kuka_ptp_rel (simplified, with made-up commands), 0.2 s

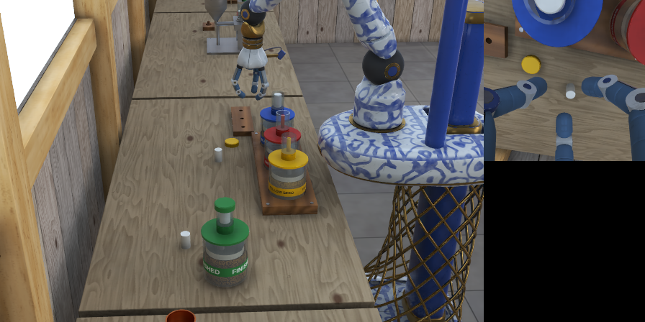R joints -16 22 -47 119 21 46 -115, 410 -164 994, 1 -3 -100, 31 95 -2, 39, tips 0 -28 146, 24 14 146, -24 14 146. Torso joints 577. Base. Camera 525 1693 1749, -4 -88 -47, -100 4 0

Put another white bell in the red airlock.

PTP_REL {A1 2.82, A2 8.59, A3 5.76, A4 -6.02, A5 5.57, A6 -0.92, A7 0.34}
